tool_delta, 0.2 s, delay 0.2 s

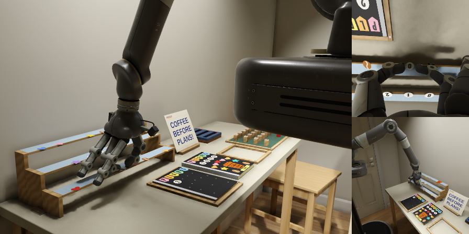R -147 337 878, -11 99 6, -55 -1 -83, 24, tips 0 -25 158, 30 124 157, 0 23 161, -30 124 157. Base. Camera 399, 0 21 98, 100 -2 0

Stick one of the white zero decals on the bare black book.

R502500507501498500499t500500500i500500500m500500500r500500500 B500500500
